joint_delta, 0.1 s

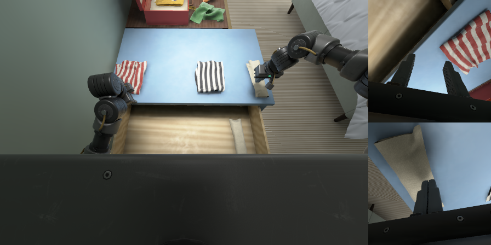R joints 71 44 -90 74 -57 -18 116, 631 -386 861, 31 0 -95, 1 100 0, 0. L joints 10 11 -19 121 30 -106 -67, 495 240 912, 41 -4 -91, 79 50 34, 50. Torso joints 816. Base. Head 0 66. Camera 110 0 1488, 41 0 -91, 0 -100 0

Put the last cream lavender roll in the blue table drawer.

R516481498446477536474540 L500499501499500500499500 B500500500
